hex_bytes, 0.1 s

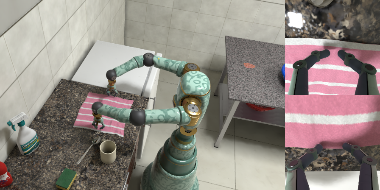R -106 1253 1254, 0 100 0, -98 0 18, 27, tips 0 -19 97, 0 19 97. L -157 1252 980, 0 100 0, -98 0 18, 10, tips 0 12 94, 0 -8 93. Camera 1272, 5 70 71, 100 -8 0

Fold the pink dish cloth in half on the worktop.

801801828800800800AA48008008008008008007FF7FB828800800800A79800800800800800800
